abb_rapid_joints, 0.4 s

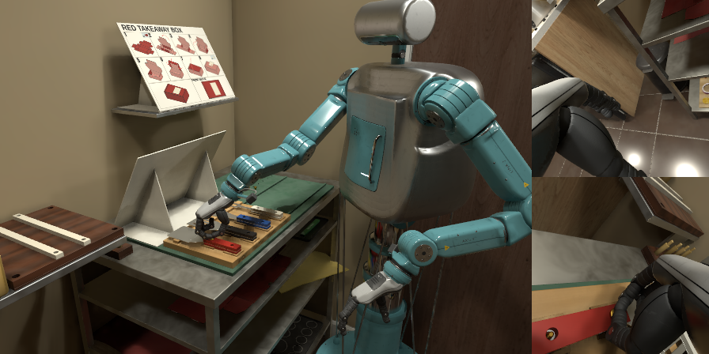R joints 49 -9 -46 55 -2 -69 51, 588 16 910, 1 1 -100, 100 -8 1, 0, tips 17 41 106, 20 50 107, 6 45 63. L joints -35 28 4 120 15 -43 16, 269 330 805, 0 0 -100, -100 0 0, 96, tips 15 12 123, 21 -106 124, 4 -106 125. Torso joints 400. Base. Camera 699 999 1432, -25 -91 -32, -96 26 0
T_ROB_R: MoveAbsJ [49.2,-9.5,-45.8,54.8,-2.5,-69.2,51.4], vmax, fine, tool0;
T_ROB_R: g_MoveTo 0.0;
T_ROB_R: Set_thumb [17.4,40.6,105.5];
T_ROB_R: Set_index [19.9,50.2,106.6];
T_ROB_R: Set_middle [6.3,44.9,63.0];
T_ROB_L: MoveAbsJ [-35.2,28.0,3.7,119.8,14.9,-43.4,15.5], vmax, fine, tool0;
T_ROB_L: g_MoveTo 96.0;
T_ROB_L: Set_thumb [15.2,12.0,123.1];
T_ROB_L: Set_index [21.2,-105.6,124.2];
T_ROB_L: Set_middle [4.1,-106.2,125.3];
Set_torso [400.5];
Set_base [0.0,0.0,0.0];

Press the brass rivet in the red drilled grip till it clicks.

T_ROB_R: MoveAbsJ [46.1,-12.9,-37.8,53.6,-9.6,-68.0,46.8], vmax, fine, tool0;
T_ROB_R: Set_thumb [19.2,53.6,97.5];
T_ROB_R: Set_index [22.4,38.0,98.2];
T_ROB_R: Set_middle [6.3,44.9,62.9];
T_ROB_L: MoveAbsJ [-35.0,28.0,3.6,119.6,15.0,-43.4,15.5], vmax, fine, tool0;
Set_base [0.0,0.1,0.0];
